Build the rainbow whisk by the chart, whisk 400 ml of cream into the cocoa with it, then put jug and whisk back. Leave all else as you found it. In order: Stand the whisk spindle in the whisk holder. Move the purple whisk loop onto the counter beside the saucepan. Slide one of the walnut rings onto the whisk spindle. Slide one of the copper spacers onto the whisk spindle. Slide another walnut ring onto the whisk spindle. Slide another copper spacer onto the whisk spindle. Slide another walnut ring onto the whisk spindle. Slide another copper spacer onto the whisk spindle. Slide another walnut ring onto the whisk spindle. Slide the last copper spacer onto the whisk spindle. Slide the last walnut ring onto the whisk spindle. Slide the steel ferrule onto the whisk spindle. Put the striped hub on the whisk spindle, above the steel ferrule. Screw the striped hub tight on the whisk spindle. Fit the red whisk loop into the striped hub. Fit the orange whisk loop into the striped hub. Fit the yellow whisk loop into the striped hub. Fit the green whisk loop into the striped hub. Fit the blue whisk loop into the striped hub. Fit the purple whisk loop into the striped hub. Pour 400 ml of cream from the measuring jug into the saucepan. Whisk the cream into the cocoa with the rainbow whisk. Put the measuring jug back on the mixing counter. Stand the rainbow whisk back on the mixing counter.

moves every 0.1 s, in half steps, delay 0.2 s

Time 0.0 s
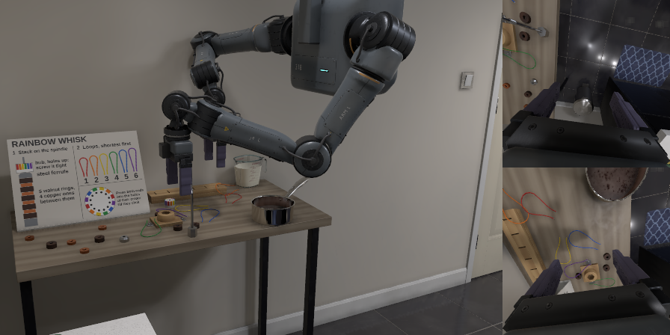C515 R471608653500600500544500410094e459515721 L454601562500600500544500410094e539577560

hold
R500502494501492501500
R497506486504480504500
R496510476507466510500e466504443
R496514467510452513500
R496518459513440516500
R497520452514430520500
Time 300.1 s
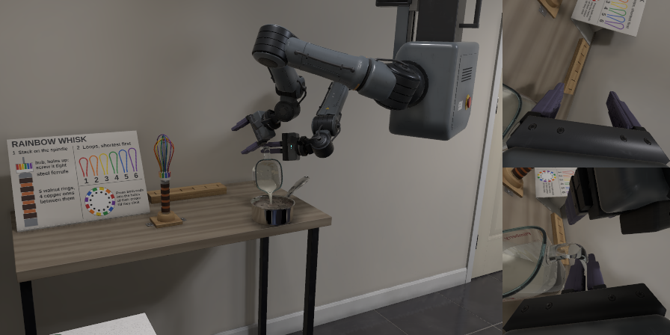C515 R511601684409516537495404528011e590539729 L490593674428557539461420545080e514510589

hold
hold
hold
hold
hold
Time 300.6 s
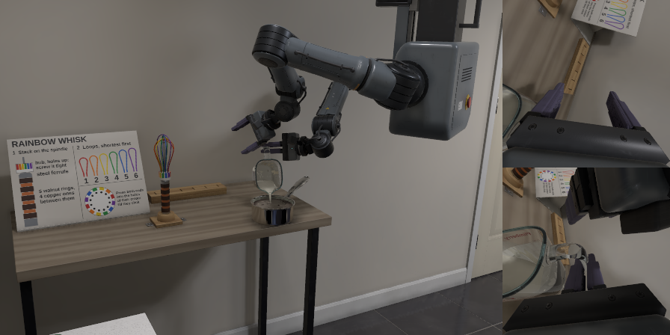C515 R511602684409516537495404528011e591539729 L490593674428557539461420545080e514510589

hold
hold
hold
hold
hold
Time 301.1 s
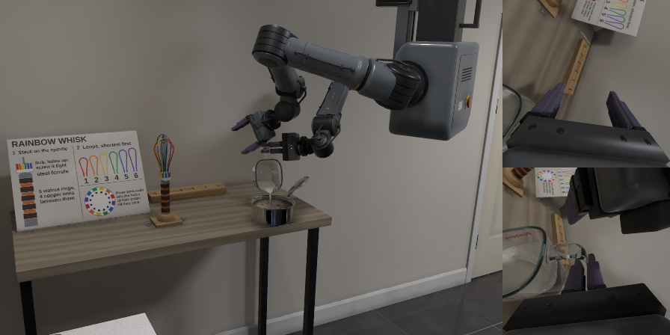C515 R511602684409516537495404528011e591539729 L490593674428557539461420545080e514510589

hold
hold
R499500504497500500500
R496508518484500496500
R491518534472500494500
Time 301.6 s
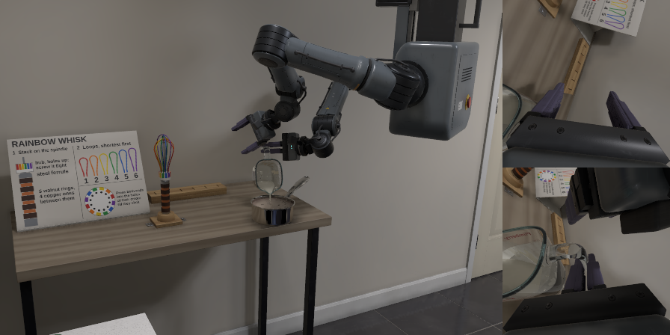C515 R511602684409516537495404529010e591539730 L490593674428557539461420545080e514510589

R491522540463500494500
R493522538463500494500e537508545
R494526534465500493500
R496528530465500493500
R494526525463500494500
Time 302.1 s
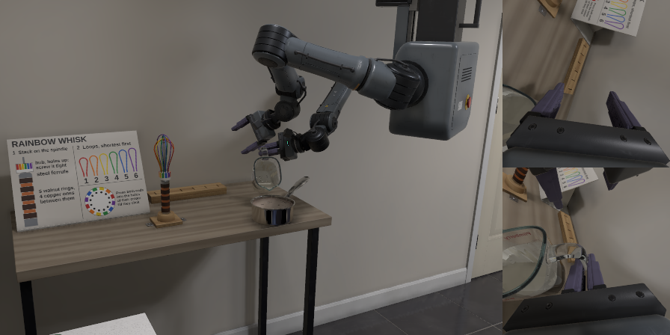C515 R509608694410533530489419557011e599541742 L490593674428557539461420545080e514510589

R494524523463500494500
R496526521463500491500
R497526517463500491500
R499524513463500494500
R499522510463500494500
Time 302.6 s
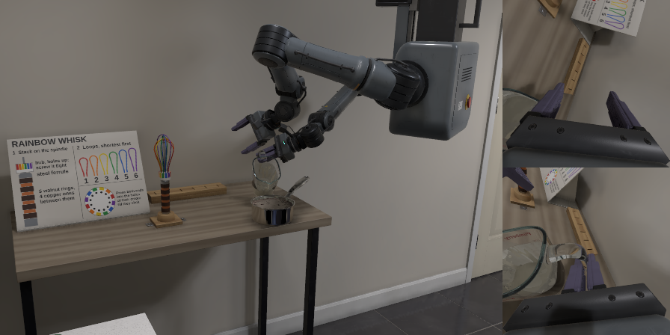C515 R508616700413547516484444581011e609548750 L490593674428557539461420545080e514510589

R496534518462500493500
R494550525462500493500
R496552527462500493500
R496546524462500493500
R496542518463500494500
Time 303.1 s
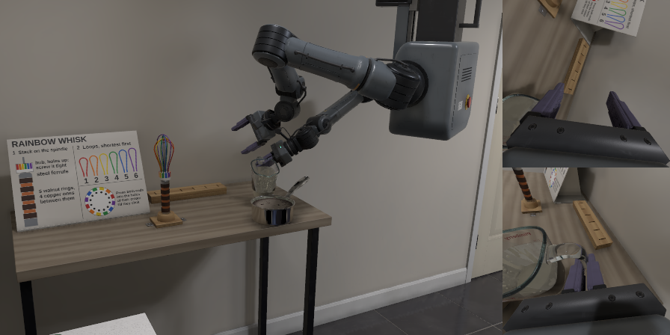C515 R507628705417555498482476595011e617556754 L490593674428557539461420545080e514510589

R497538514466500494500
R499520507477500494500
hold
R500498500
R500498500
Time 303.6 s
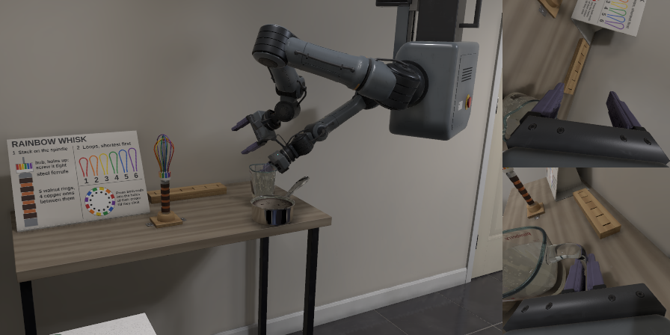C515 R506636708419557485481499598010e620561755 L490593674428557539461420545080e514510589

hold
hold
hold
hold
hold
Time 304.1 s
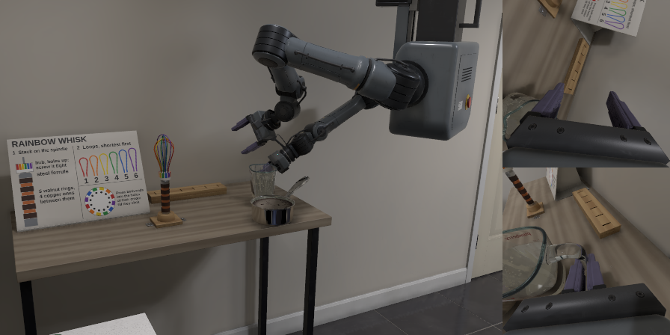C515 R506636708419557485481499598010e620561755 L490593674428557539461420545080e514510589

hold
hold
hold
hold
R501470510496506501500
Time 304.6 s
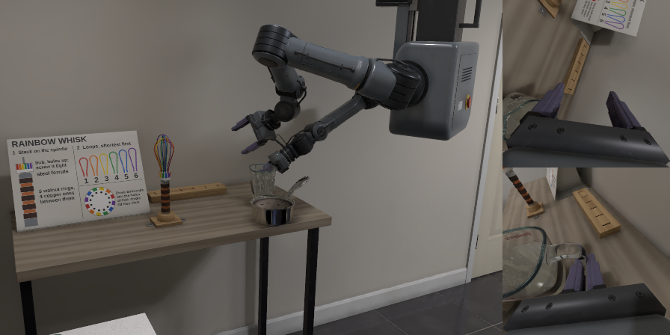C515 R506636708419557485481499598010e620561755 L490593674428557539461420545080e514510589

R503448525496516501500
R505462554497530500500
R510494575497540500500
R515510584497546500500
R517508585497548500500
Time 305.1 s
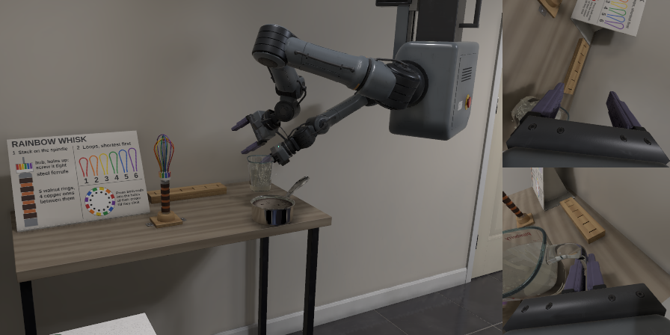C515 R507630719418557502502499600011e624559757 L490593674428557539461420545080e514510589

R515508586497548500500e504512499
R515508586499550501500
R515510584499548501500
R518510584499548501500
R518508578497544503500
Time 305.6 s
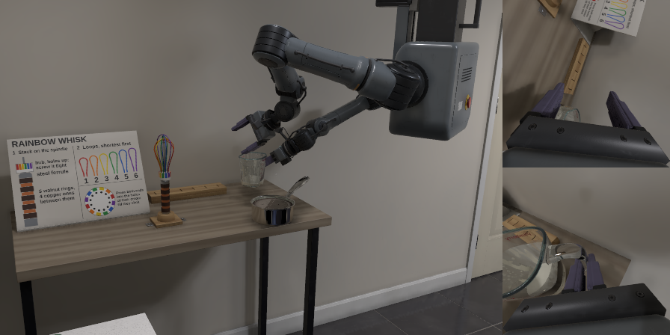C515 R512633743428557540548498588011e625564757 L490593674428557539461420545080e514510589

R515506569497540503500
R511504551499530501500
R506502531499520501500
R503500514
hold
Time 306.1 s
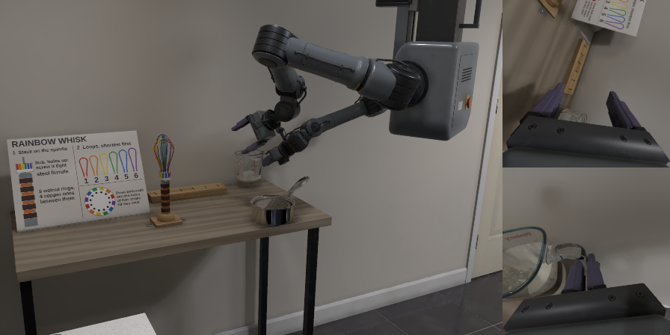C515 R516635760446557562574498567011e625570753 L490593674428557539461420545080e514510589

hold
R499496499499500504500
hold
hold
R499498501497500503500 L530508513496510493500
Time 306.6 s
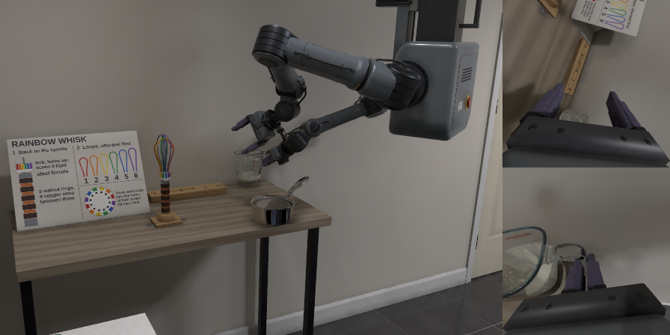C515 R517635760446557562575498567011e625570753 L490593674428557539461420545080e514510589

L561516527493522487500
L586522541490534482500e501496504
L602526554489544477500
L606524567494554477500
L600520575503562480500e492526480
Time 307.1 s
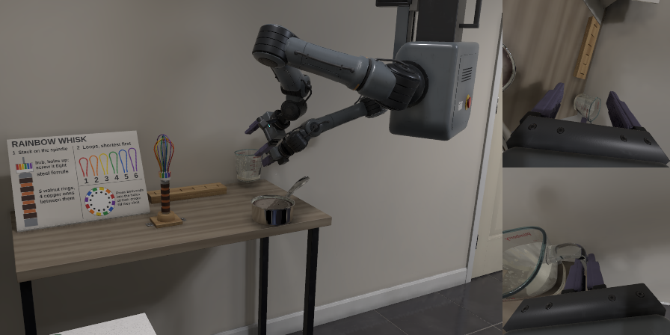C515 R517635760446557562575499567011e625570753 L508598682447569549463429560080e514510590

R499496499 L572506570514566489500
L538494558524562499500
L497486537528548509500
L466486514528536517500
L436492493530526527500e500560424
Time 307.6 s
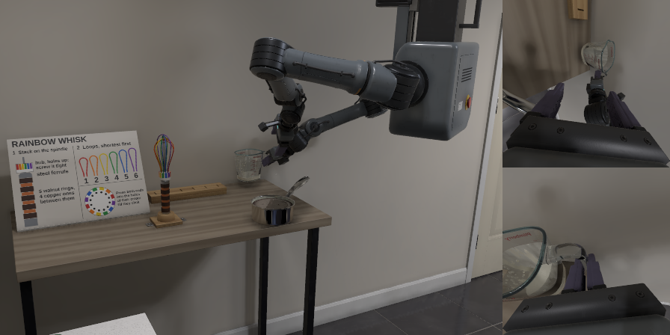C515 R516635760446557562575499567011e625570753 L524599698486563576495422563080e511521581

L414500473530518535500e506572418
L400508450525510543500e513570414
L396512437520502545500
L399518429514498545500
L403522425511494545500e523538441
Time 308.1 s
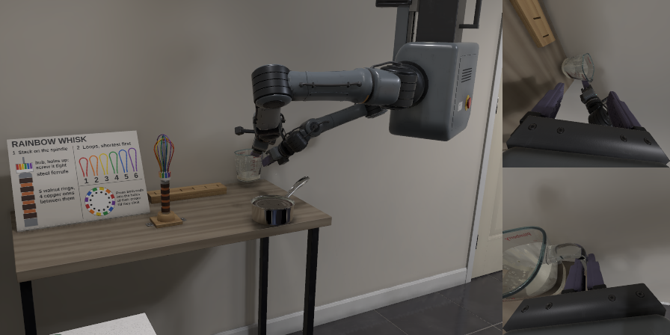C515 R517635760446557561574499567011e625571753 L501600690481538590532415542080e514536560

L407524418505492545500e523536449
L413526412500490545500
L421526409497490542500
L424526406494488542500e524524459
L427526403490488544500
